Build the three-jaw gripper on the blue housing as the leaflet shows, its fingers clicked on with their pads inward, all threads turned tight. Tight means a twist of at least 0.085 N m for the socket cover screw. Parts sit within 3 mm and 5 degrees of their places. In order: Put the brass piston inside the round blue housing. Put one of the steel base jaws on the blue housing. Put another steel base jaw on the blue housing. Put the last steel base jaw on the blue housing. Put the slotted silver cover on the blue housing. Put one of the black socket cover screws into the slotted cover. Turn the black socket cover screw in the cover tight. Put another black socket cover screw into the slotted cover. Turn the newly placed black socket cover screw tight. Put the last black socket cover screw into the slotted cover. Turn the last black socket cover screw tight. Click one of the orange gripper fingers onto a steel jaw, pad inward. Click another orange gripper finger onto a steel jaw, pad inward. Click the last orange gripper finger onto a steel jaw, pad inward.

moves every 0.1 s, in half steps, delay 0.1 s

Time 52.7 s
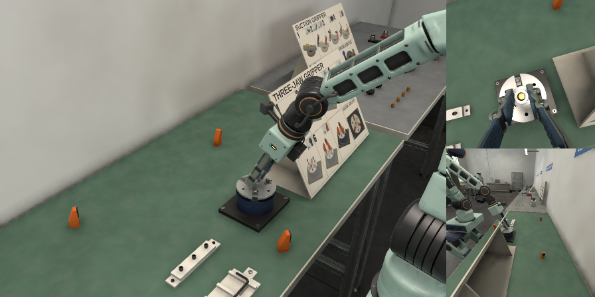C533 R521656462465590527561500579027e607543408

R500510500
R500510500
R500510500
R500500500
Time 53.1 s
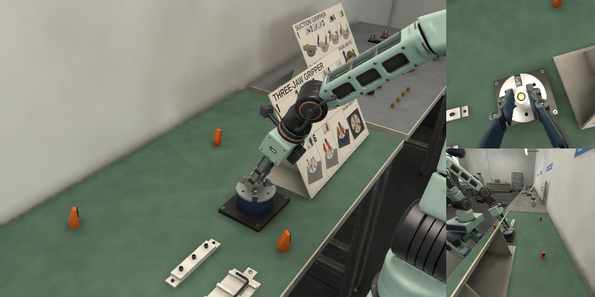C533 R521657462465590527561500579027e606542408

hold
hold
hold
hold
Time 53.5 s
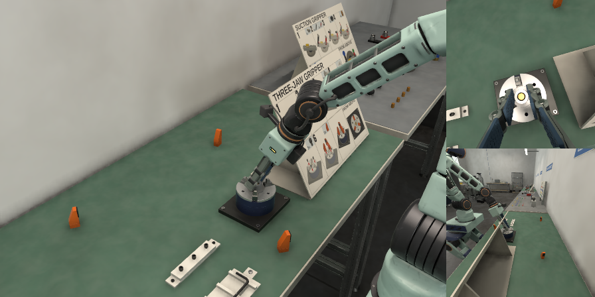C533 R521657462465590527561500579027e607543408

hold
R500500500500500500510
R500500500500500500509
hold
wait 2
